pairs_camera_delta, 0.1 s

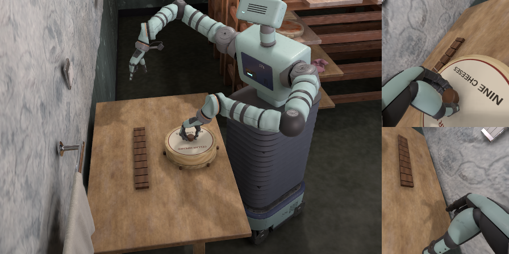R -243 -241 1758, 2 78 62, -67 47 -57, 53, tips 12 -6 104, 13 84 105, 5 36 62. L -1 41 1545, 1 77 63, 100 1 -2, 22, tips 13 -21 105, 20 -56 106, 5 -55 105. Base. Camera 1098, -2 -78 -62

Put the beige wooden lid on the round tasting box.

R: position x=+0 y=+0 z=+0 grip=+1 thumb thumb_x=+0 thumb_y=+0 thumb_z=+0 index index_x=+0 index_y=+2 index_z=+0 middle middle_x=+0 middle_y=+0 middle_z=-1 | L: position x=+1 y=+4 z=+3 grip=-15 thumb thumb_x=+2 thumb_y=-21 thumb_z=-7 index index_x=-2 index_y=+13 index_z=-4 middle middle_x=+0 middle_y=+9 middle_z=-3 | base forward=+0 left=+0 turn_left=+0.0
